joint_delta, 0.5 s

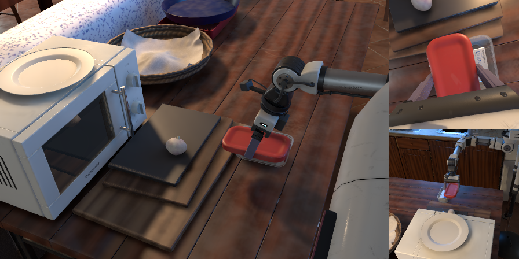R joints 2 95 -92 92 -84 70 0, 634 449 883, -1 31 -95, 100 0 -1, 97. Torso joints 594. Camera -158 212 1561, 70 37 -61, 42 -91 -6

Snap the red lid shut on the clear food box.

R455509468408475521449490
